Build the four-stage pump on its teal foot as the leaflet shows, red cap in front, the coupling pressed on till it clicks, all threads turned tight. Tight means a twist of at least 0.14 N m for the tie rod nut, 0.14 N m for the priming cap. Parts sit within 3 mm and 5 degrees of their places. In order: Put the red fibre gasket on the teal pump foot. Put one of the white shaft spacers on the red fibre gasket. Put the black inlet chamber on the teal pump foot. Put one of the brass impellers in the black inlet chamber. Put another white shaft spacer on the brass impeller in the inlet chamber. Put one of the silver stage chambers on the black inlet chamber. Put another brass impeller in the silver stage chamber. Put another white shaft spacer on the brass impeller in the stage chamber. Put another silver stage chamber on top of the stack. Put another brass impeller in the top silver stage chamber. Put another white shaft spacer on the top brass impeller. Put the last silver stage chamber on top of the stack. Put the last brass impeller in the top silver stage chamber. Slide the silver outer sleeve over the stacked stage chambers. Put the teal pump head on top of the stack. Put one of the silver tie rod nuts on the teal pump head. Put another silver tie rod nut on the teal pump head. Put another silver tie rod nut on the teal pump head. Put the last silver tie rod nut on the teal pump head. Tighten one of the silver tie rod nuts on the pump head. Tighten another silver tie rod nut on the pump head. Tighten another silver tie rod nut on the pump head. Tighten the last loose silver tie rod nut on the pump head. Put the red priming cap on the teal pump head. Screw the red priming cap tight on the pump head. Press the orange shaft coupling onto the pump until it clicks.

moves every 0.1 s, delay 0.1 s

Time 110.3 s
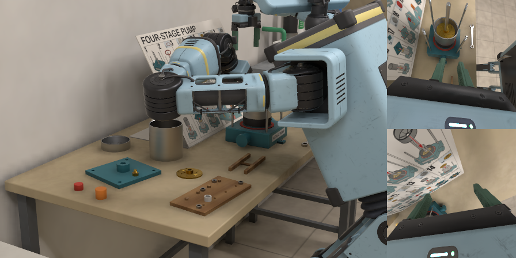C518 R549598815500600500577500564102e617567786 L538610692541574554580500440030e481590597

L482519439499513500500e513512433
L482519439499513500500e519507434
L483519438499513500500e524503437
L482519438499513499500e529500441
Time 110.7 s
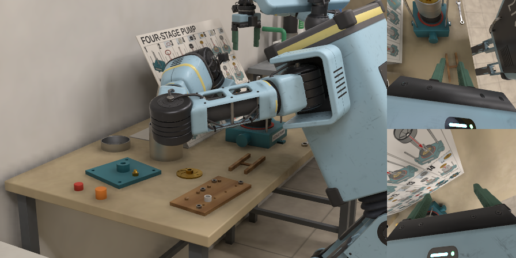C518 R549598815500600500577500564102e617567786 L530618665549574545567500426030e486595567

L482519439500513499500e532496446
L482519439500513500500e533491452
L482520438499513500500e533487458
L481519438499513500500
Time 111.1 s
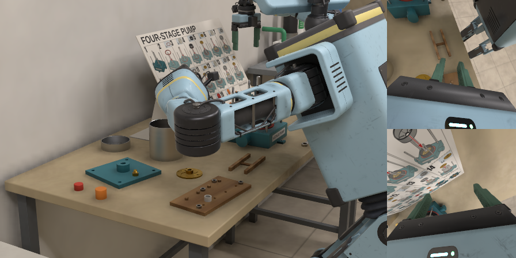C518 R549598815500600500577500564102e617567786 L521627635558574534550501413030e501593542

L481519438499513500500
L481519438499513500500
L483519443499512500500
L485520451499511499500
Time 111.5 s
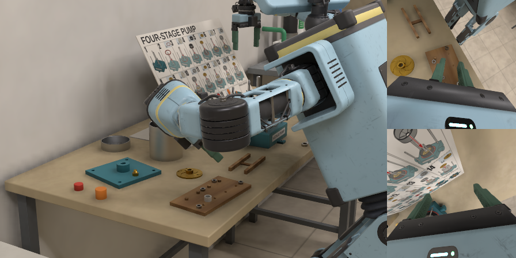C518 R549598815500600500577500564102e617567786 L514634611563574524535500406030e514587529

L489520465500508500500
L495520482
L499515494499501500500
L500507498
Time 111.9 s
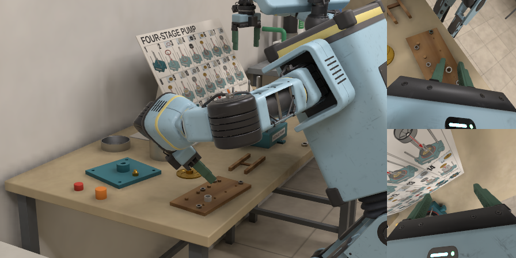C518 R549598815500600500577500564102e617567786 L510643596565574517525501403030e519585526

hold
hold
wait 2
L499506501
L499512500
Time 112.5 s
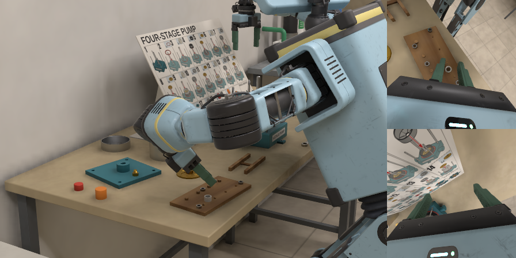C518 R549598815500600500577500564102e617567786 L510644596565574516524500403030e518585526

L500520500500501500500
L500525500
L500520500
L500512500500500501470
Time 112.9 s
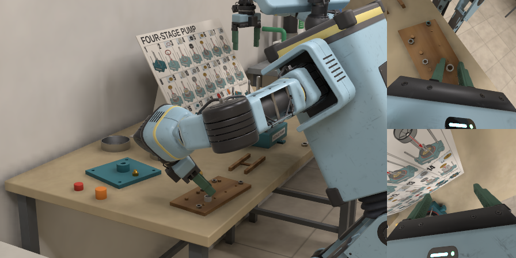C518 R549598815500600500577500564102e617567786 L509653596565574516524500403030e516587528

L500506500
hold
hold
L500499500
L500493500
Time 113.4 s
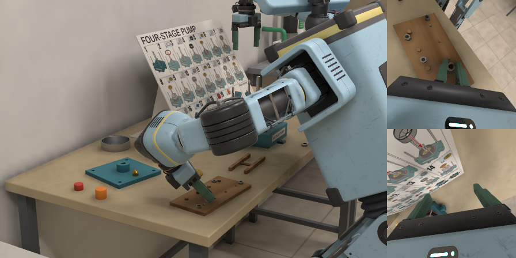C518 R549598815500600500577500564102e617567786 L509656596565574516524500403018e516588528

L500482500500499500500
L500466501500497500500
L500452503500495500500
L502445510500492499500
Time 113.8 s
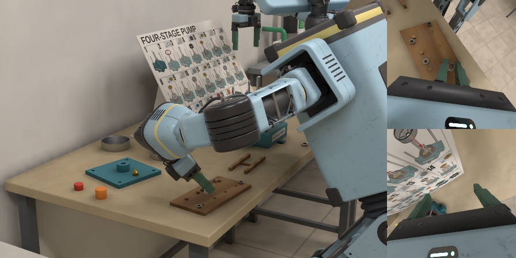C518 R549598815500600500577500564102e617567786 L509647596564575517526500403018e518585526

L506447521500490499500
L512460538500490499500
L518475553501490499500
L520483560501490499500
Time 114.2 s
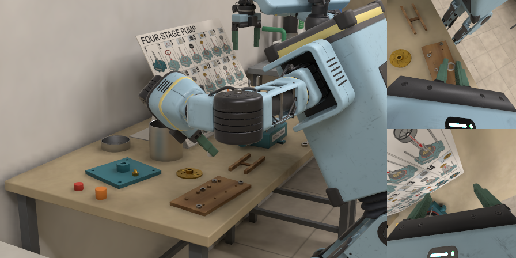C518 R549598815500600500577500564102e617567786 L511627602562575524537500407018e519583526

L520485562501490500500e466516527
L521486562501490500500
L521486562501490500500
L521487563500490500500
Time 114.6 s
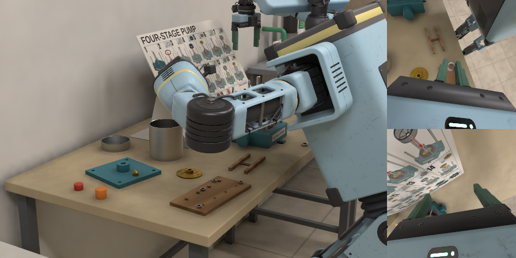C518 R549598815500600500577500564102e617567786 L521619632557575534552500414018e504590538

L521487563501490500500e463507557
L521487563501490500500e467501560
L521486562501490500500e473497565
L521486563501490500500e478493567
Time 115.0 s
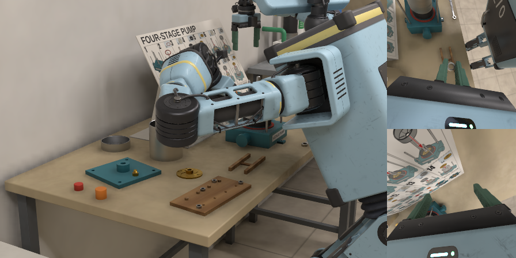C518 R549598815500600500577500564102e617567786 L530613659551575542563500423018e488593562

L521487563501490500500e485487570
L521487562501490500500
L521486562501490500500
L521486562501490500500
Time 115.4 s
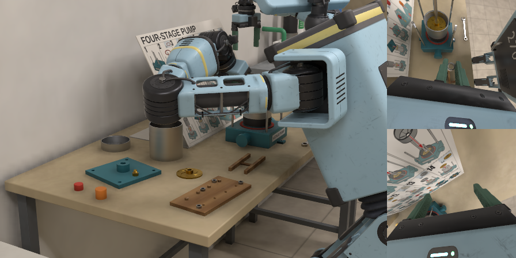C518 R549598815500600500577500564102e617566786 L539607686545575549574500433018e481589593

L520486561501490500500
L519487558501491500500e514479557
L518489552500492500500
L513492538500493500500
